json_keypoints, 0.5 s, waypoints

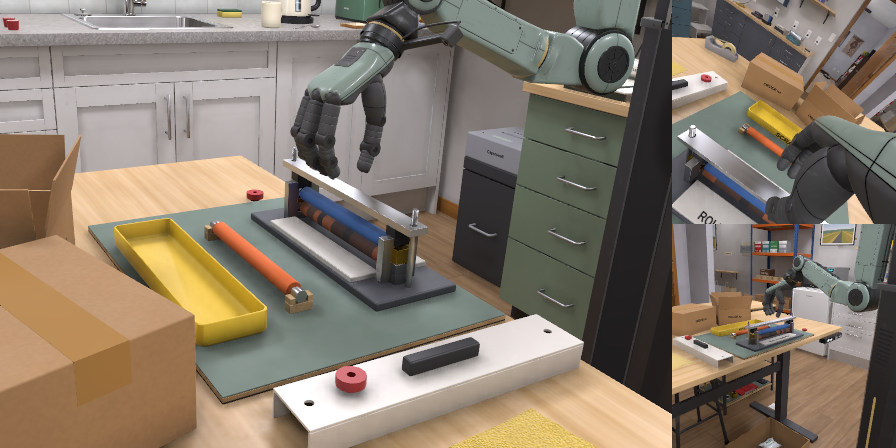R 512 139 143, -3 8 -100, 91 42 1, 38, tips 19 28 148, 27 85 150, 5 85 149, -16 86 146. Base. Camera 714 1079 421, -19 -91 -36, -98 18 5
{"arm": {"points": [514.8, 129.5, 262.9, 485.3, 126.8, 143.0, 537.8, 151.3, 143.6], "thumb": [19.4, 27.9, 148.5], "index": [27.1, 85.0, 149.8], "middle": [4.8, 84.7, 149.5], "ring": [-16.3, 86.3, 145.5]}, "base": [0.0, 0.0, 0.000]}

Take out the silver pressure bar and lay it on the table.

{"arm": {"points": [514.7, 129.3, 245.5, 484.4, 125.9, 125.6, 538.6, 151.2, 126.1], "thumb": [19.4, 26.2, 148.7], "index": [27.1, 86.4, 149.6], "middle": [5.6, 85.2, 149.3], "ring": [-16.3, 86.8, 145.5]}, "base": [0.0, 0.0, -0.001]}
